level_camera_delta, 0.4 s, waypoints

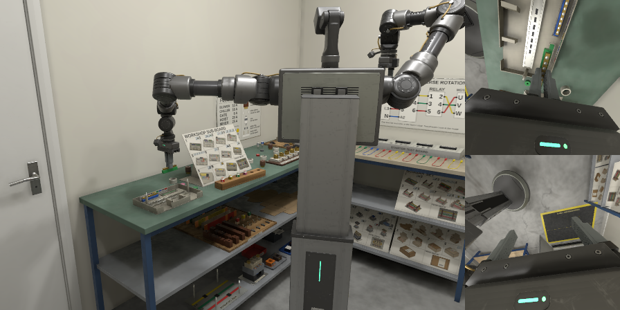R 697 103 1640, 0 100 0, 63 0 77, 110. L -311 481 1642, 0 100 0, -77 0 63, 7. Base. Camera 635, 0 25 97, 100 1 0

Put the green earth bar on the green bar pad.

R500500500 L486499497500500500493 B500500500
